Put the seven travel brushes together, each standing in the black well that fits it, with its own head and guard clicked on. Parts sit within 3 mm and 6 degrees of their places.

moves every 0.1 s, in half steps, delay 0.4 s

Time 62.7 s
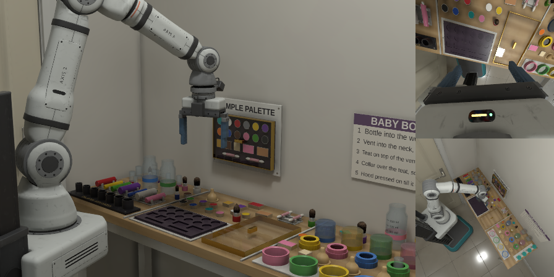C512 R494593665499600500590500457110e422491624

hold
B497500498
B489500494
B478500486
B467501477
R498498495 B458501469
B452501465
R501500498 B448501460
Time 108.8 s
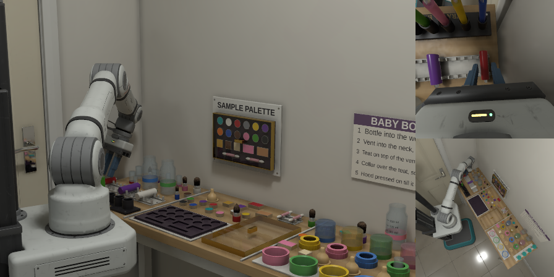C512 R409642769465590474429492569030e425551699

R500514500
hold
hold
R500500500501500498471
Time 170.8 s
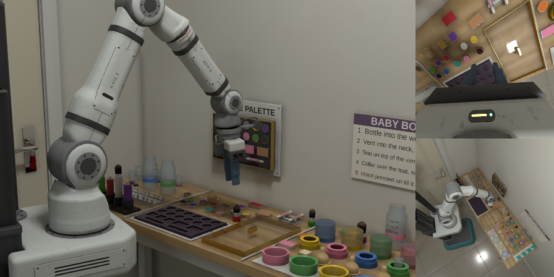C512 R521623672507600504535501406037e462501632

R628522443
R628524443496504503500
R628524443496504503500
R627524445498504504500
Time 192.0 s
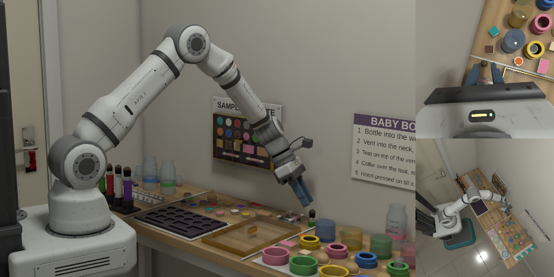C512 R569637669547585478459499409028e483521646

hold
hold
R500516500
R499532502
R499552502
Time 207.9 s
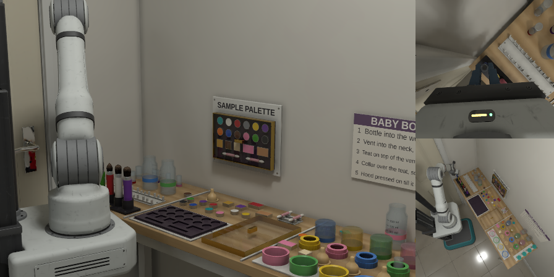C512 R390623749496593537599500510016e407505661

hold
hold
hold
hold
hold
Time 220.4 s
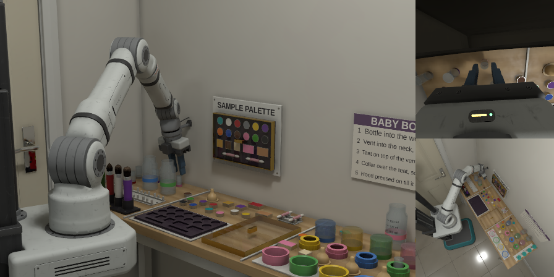C512 R472641769514598514572500430029e443532686

R500520500
hold
hold
R498498499500500500483
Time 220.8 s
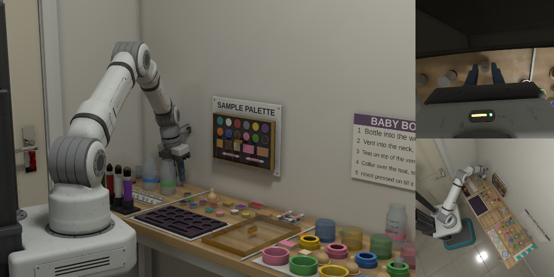C512 R472647769514598515572500431029e443535688

hold
hold
hold
hold
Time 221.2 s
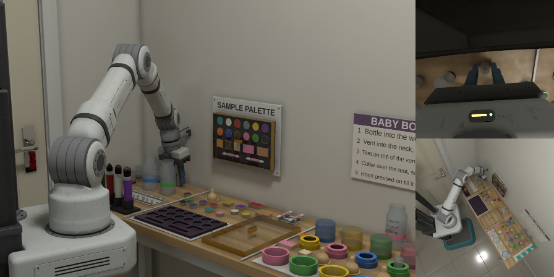C512 R472649769514598515572500431028e443536689

hold
R501480498
R501456498
R498422499
R488402496
R466390484
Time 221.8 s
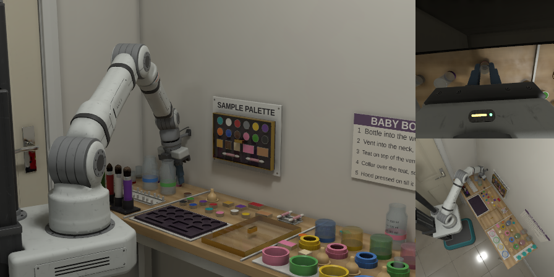C512 R472649769514598515572500431020e443536688

R439394470
R413414458
R395438451
R383462447
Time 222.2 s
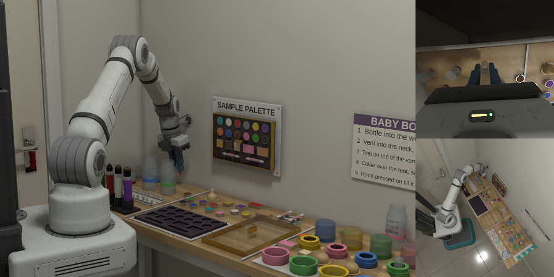C512 R471635769514598515572500431020e441529684

R379478442
R377488441
R377492441
R380496440
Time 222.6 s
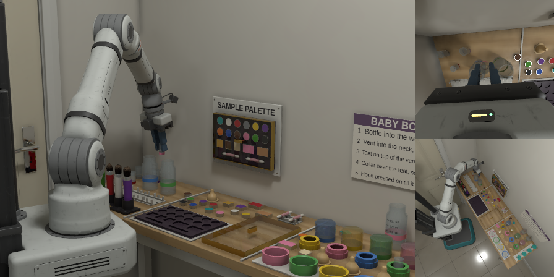C512 R452616760514598515572500431020e429511670

R384498441
R398500445
R416502453
R445504464
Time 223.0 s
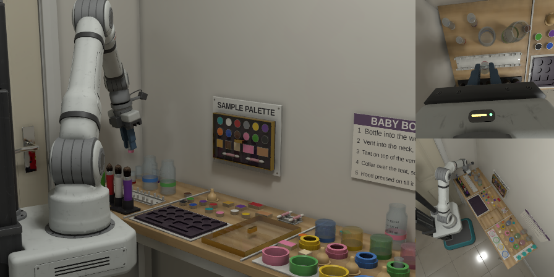C512 R427614748515598515572500431020e418504660

R466504475
R485504485
hold
R500500500
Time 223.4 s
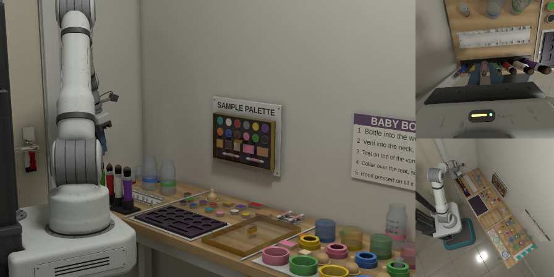C512 R408614737515598515572500431020e411500654

hold
hold
R500512500
R502526501
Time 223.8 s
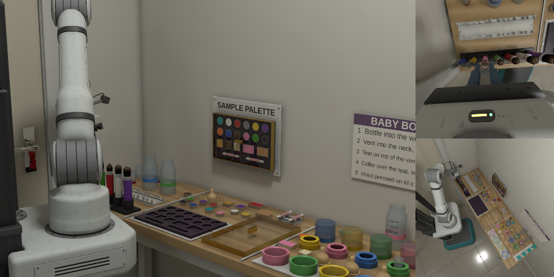C512 R405615734514598515572500431020e410500653

R502538501
R500540500
R500532500
R500522500
R500516500
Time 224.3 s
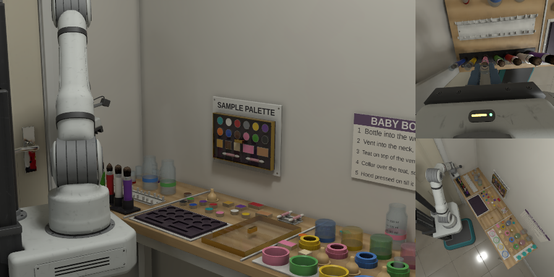C512 R405619734514598514572500431020e410501656

R500516500
R500520500
R500526500
R500526500497500501500
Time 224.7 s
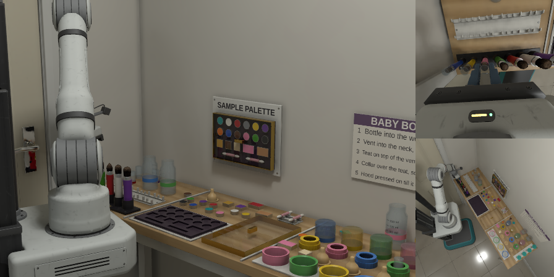C512 R405624734514598515572500431020e409503658

hold
hold
hold
R500510500
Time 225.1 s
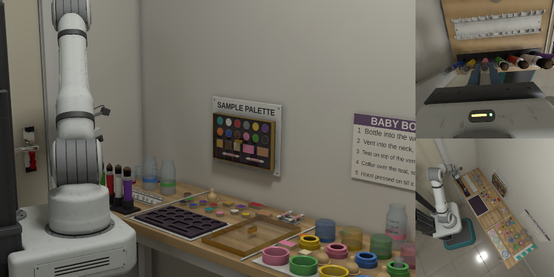C512 R405624734515598515572500431020e409503659

R500496500
R502492501
hold
hold
hold
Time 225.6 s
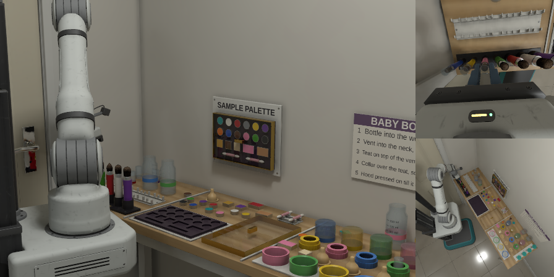C512 R405624734515598515572500431020e409503659

hold
hold
R500504500
R500508500500500500512
hold
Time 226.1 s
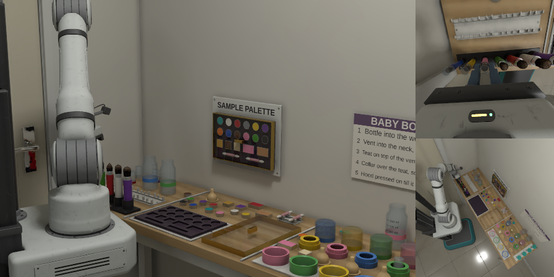C512 R405623734514598514572500431020e410503658

hold
hold
hold
hold
hold
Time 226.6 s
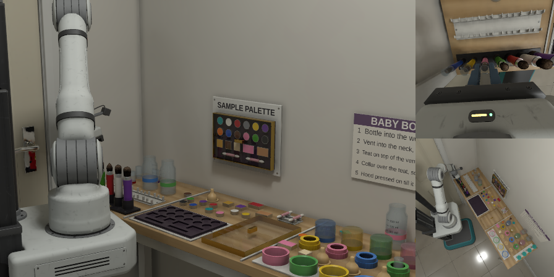C512 R405624734514598514572500431027e409503659

hold
hold
hold
hold
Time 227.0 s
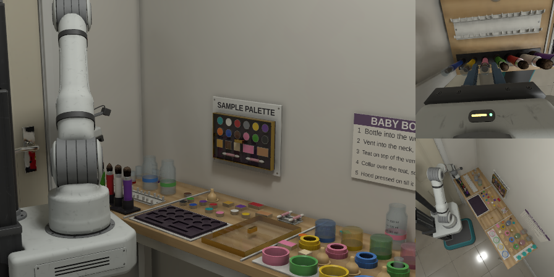C512 R405624734514598514572500431032e409503659

hold
hold
hold
hold
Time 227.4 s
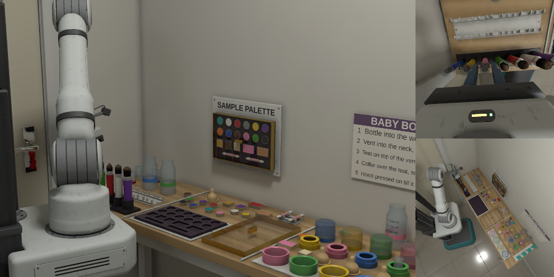C512 R405624734514598514572500431032e409503659

hold
hold
hold
hold
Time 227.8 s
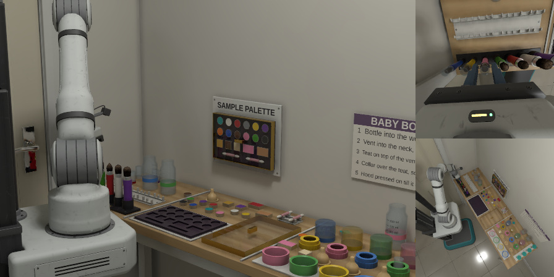C512 R405624734514598514572500431032e409503659

hold
R498478499
R502456501
R507444513499494502500
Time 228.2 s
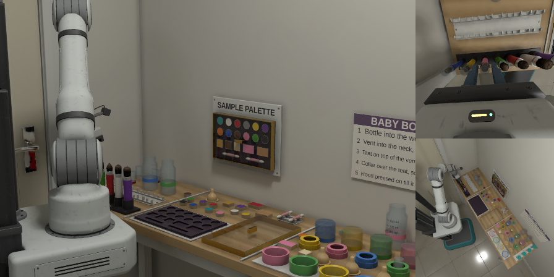C512 R405624734514598514572500431032e409503659

R518454530496486503500
R534484559492474502500
R551518584489464503504
R559550602488458505500
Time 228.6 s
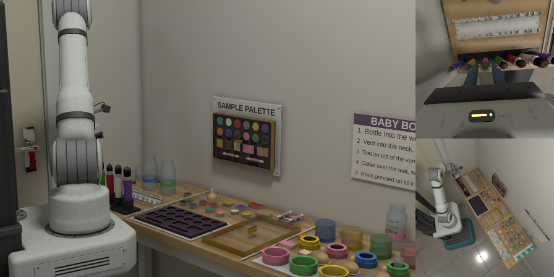C512 R405619735514598514572500431032e410501656

R561568607487454507500
R560576604488454505500
R559576602488454505500
R551570591491460504500
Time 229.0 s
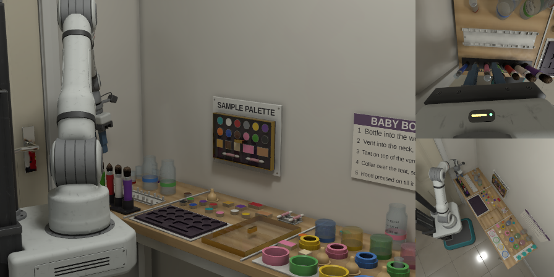C512 R413617748509599511585498447035e415509668

R543560577491466504500
R530542554495476502500
R521526536497484501500
R509510516
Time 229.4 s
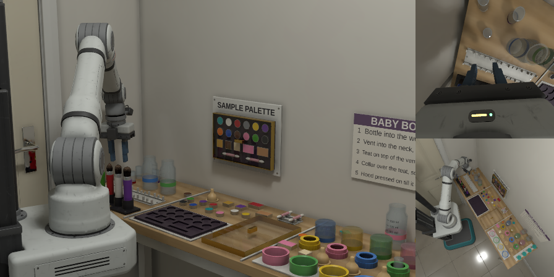C512 R423630767503600504596498473036e420525684

R503504506
R500500500500500500500
hold
hold
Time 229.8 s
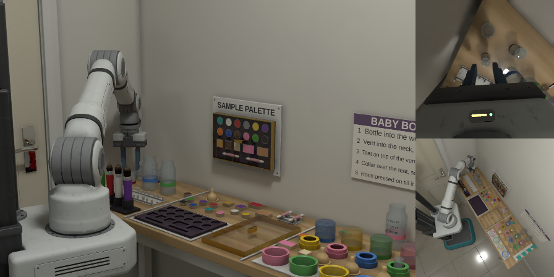C512 R431640780500600499600500492036e425543695

R500520500502498501500
R500540500
R500550500
R499538502
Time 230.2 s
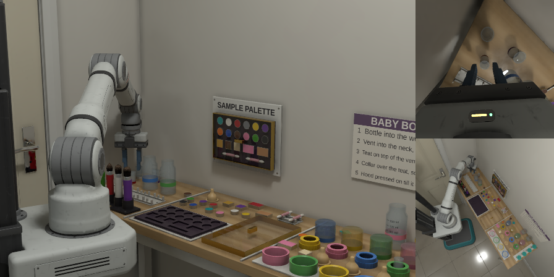C512 R431640780500600499600500492036e425544696

R498522499
hold
hold
R500498500500500500481
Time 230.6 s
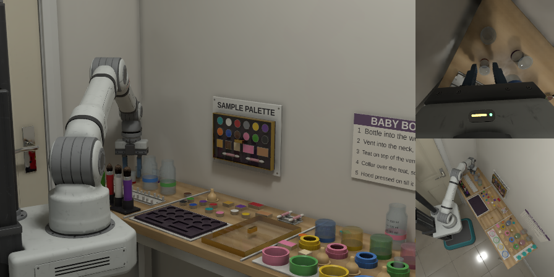C512 R431648780500600500600500493036e425547697

hold
hold
hold
hold
R500500500
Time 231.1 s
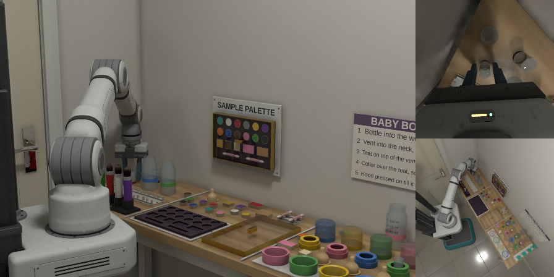C512 R431650780500600500600500493035e425548698

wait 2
R500478496
R499454488
R499422463
R500408436
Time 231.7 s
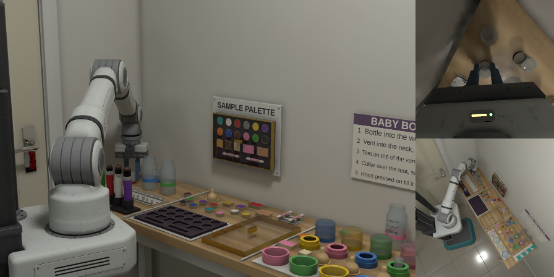C512 R431650780500600500600500493024e425548698

R501400410
R499408391
R500420377
R497432369
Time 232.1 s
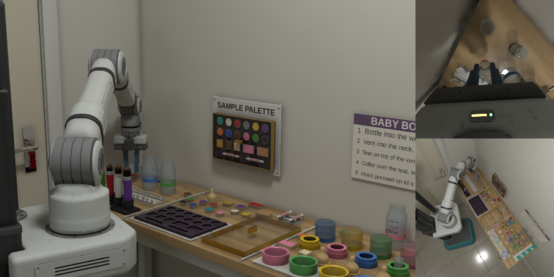C512 R431636773500600500600500493024e425534690

R489444363
R479456364
R466474382
R456490404
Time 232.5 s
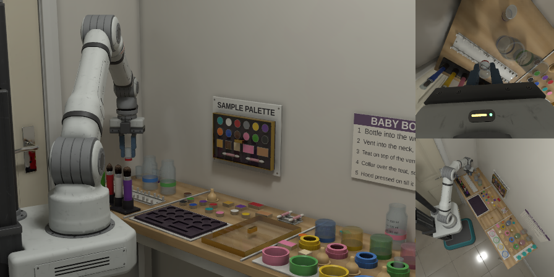C512 R431620749500600500600500493024e425511670

R458502434
R469506461
R483506482
R494502494
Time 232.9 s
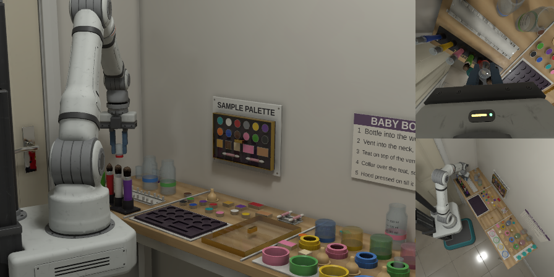C512 R426613727500600500600500493024e422500654

hold
hold
hold
R500514500
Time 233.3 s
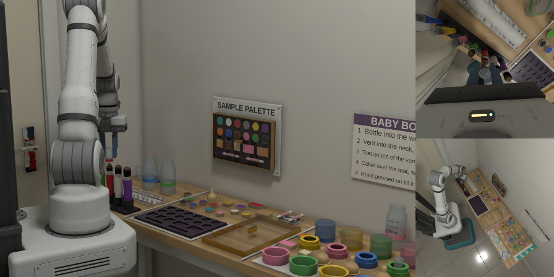C512 R420614720500600500600500493024e420497648

R501528498
R501538498
R500540500
R500534500
R499526502
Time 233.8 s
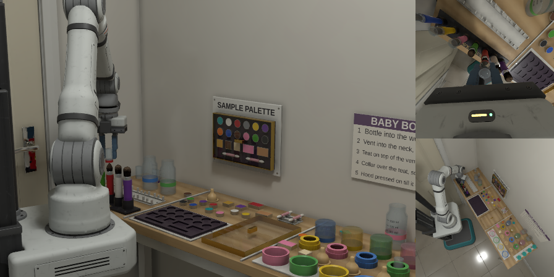C512 R420616719500600500600500493024e420497648

R500520500
R500518500
R501520498
R501524498
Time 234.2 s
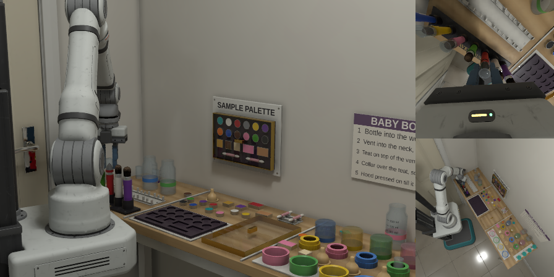C512 R420624719500600499600500493024e420500653

R500524500
hold
hold
R501508498
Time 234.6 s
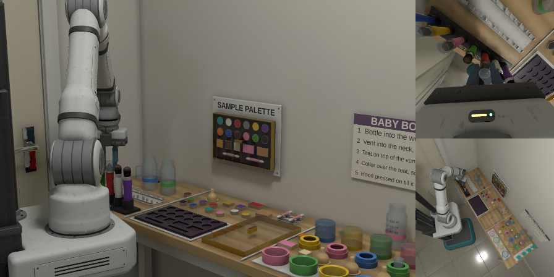C512 R420625719500600500600500493024e420500654

R501494498
R500492500
hold
hold
hold
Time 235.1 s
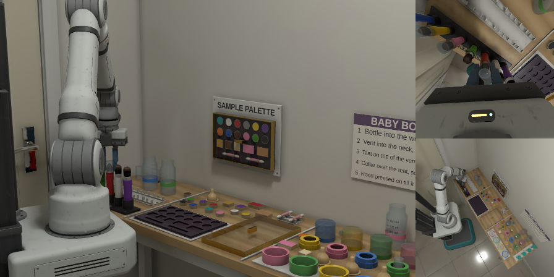C512 R420625719500600500600500493024e420500654

hold
R500502500
R500506500500500500511
R500506500
hold
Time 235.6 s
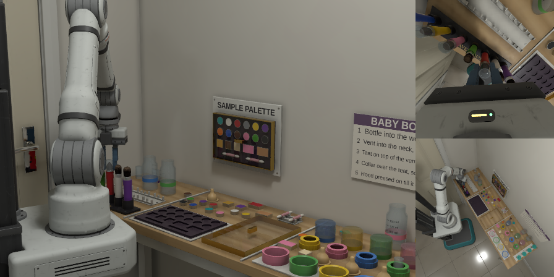C512 R420624719500600500600500493024e420500653

hold
hold
hold
R500482500
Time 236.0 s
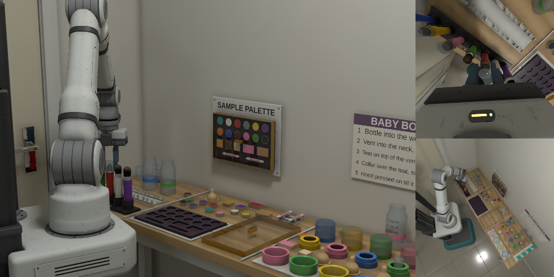C512 R420625719500600499600500493032e420500654

R500462500
R502444513
R506444531503498499500
R513464568504496500500
R519492596507494499503
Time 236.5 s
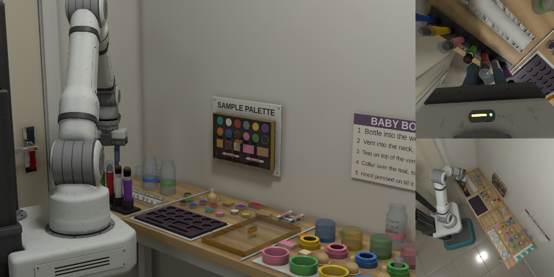C512 R420623720500600499600500493035e420499652

R523520619509492500500
R524536624511492501500
R524546624511492501500
R524552624512492499500
